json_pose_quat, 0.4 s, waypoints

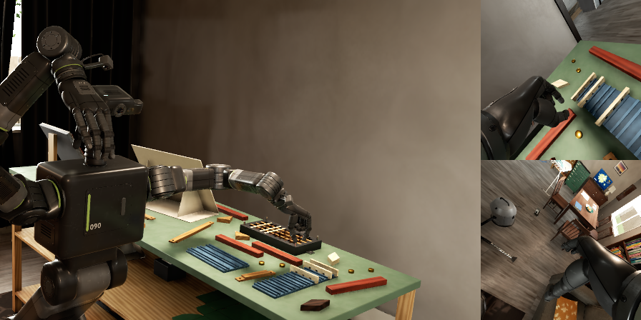R 421 -272 1362, 0 0 -100, 100 0 0, 96, tips 15 -12 123, 21 106 124, 4 106 125, -13 107 122, -28 104 102. L 343 594 970, 5 8 -100, -41 -91 -9, 8, tips 15 -31 124, 16 -63 125, 6 -44 75, -9 -40 66, -22 -39 59. Base. Camera 1371 -877 1572, -66 73 -19, 73 68 7
{"right": {"position": [0.421, -0.272, 1.362], "rotation": [0.000, -0.707, -0.707, 0.001], "gripper": 0.096, "thumb": [0.015, -0.012, 0.123], "index": [0.021, 0.106, 0.124], "middle": [0.004, 0.106, 0.125], "ring": [-0.013, 0.107, 0.122], "little": [-0.028, 0.104, 0.102]}, "left": {"position": [0.343, 0.594, 0.970], "rotation": [0.045, -0.976, 0.212, -0.014], "gripper": 0.008, "thumb": [0.015, -0.031, 0.124], "index": [0.016, -0.063, 0.125], "middle": [0.006, -0.044, 0.075], "ring": [-0.009, -0.040, 0.066], "little": [-0.022, -0.039, 0.059]}, "base": [0.000, 0.000, 0.000]}

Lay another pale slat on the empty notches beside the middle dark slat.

{"right": {"position": [0.422, -0.272, 1.362], "rotation": [0.001, -0.707, -0.707, 0.001]}, "left": {"position": [0.402, 0.549, 0.968], "rotation": [0.040, -0.997, 0.064, -0.004], "thumb": [0.015, -0.031, 0.125], "index": [0.015, -0.063, 0.125], "ring": [-0.010, -0.040, 0.066], "little": [-0.021, -0.039, 0.058]}}
